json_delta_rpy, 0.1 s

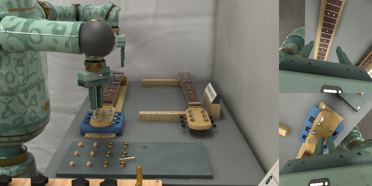R 323 -15 73, 0 -1 -100, -72 -70 1, 16. L 343 314 141, 0 1 -100, 100 0 0, 75. Base. Camera 502 -1183 469, -3 96 -29, 100 3 -1

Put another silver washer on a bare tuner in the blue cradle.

{"right": {"position": {"x": 0.1, "y": 0.9, "z": 0.9}, "grip": 0.00}}
